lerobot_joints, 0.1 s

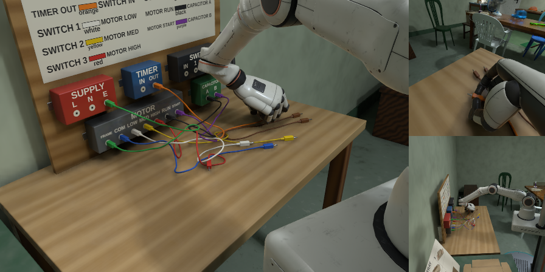R joints 5 73 53 -72 86 140, 761 -258 5, 32 -36 -88, -74 -67 0, 0, tips 24 52 153, 27 79 156, 9 64 89, -15 61 79, -31 59 72. Torso joints 576. Base. Camera -73 384 497, 79 -38 -48, -45 -89 -4
{"j1.pos": 5.2, "j2.pos": 73.0, "j3.pos": 52.5, "j4.pos": -72.5, "j5.pos": 86.0, "j6.pos": 140.0, "grip.pos": 0, "thumb_x.pos": 24.3, "thumb_y.pos": 52.2, "thumb_z.pos": 153.3, "index_x.pos": 26.6, "index_y.pos": 78.5, "index_z.pos": 156.2, "middle_x.pos": 9.0, "middle_y.pos": 63.7, "middle_z.pos": 88.9, "ring_x.pos": -14.6, "ring_y.pos": 60.6, "ring_z.pos": 79.5, "little_x.pos": -31.1, "little_y.pos": 59.4, "little_z.pos": 72.3, "t1.pos": 576.1, "forward.pos": 0.0, "left.pos": 0.0, "turn_left.pos": 0.0}

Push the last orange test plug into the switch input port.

{"j1.pos": 5.0, "j2.pos": 70.2, "j3.pos": 55.3, "j4.pos": -72.6, "j5.pos": 85.0, "j6.pos": 139.9, "grip.pos": 0, "thumb_x.pos": 27.8, "thumb_y.pos": 63.2, "thumb_z.pos": 148.8, "index_x.pos": 28.3, "index_y.pos": 67.1, "index_z.pos": 149.8, "middle_x.pos": 9.0, "middle_y.pos": 64.7, "middle_z.pos": 87.4, "ring_x.pos": -14.8, "ring_y.pos": 61.4, "ring_z.pos": 78.3, "little_x.pos": -30.8, "little_y.pos": 59.8, "little_z.pos": 71.8, "t1.pos": 576.3, "forward.pos": 0.1, "left.pos": 0.0, "turn_left.pos": 0.0}
